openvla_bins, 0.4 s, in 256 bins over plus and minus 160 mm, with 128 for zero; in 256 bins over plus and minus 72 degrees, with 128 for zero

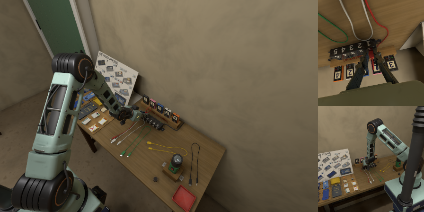R -101 55 1043, 41 7 91, -79 -47 39, 20. Base. Camera 867, 7 -68 -73

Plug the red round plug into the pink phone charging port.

126 127 123 128 128 128 37 128 128 128
